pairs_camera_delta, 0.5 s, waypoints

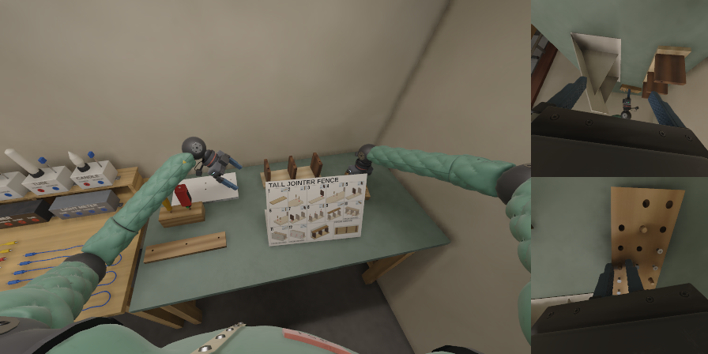R 472 32 1070, 0 67 74, 98 -14 13, 22. L -122 -2 854, 70 51 50, 6 -74 67, 110. Base. Camera 860, 0 -67 -74

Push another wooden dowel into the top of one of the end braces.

R: position x=+0 y=+0 z=+1 rotation rx=-0.1 ry=+0.0 rz=+0.1 grip=-22 | L: position x=+0 y=+0 z=+0 | base forward=+0 left=+0 turn_left=+0.0
